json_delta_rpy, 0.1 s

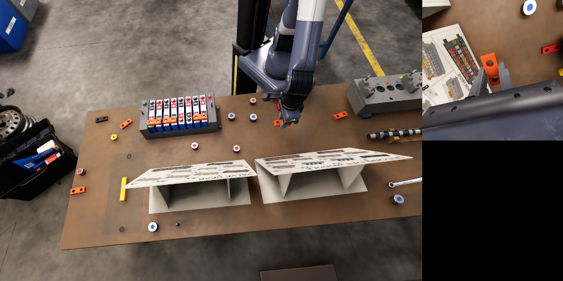R 309 -242 1026, 1 0 -100, -85 53 0, 23. Base. Camera 526 -678 1756, -39 21 -90, 58 81 -7

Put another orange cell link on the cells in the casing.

{"arm": {"position": {"x": -17.5, "y": -16.2, "z": 0.7}, "grip": 0.00}}
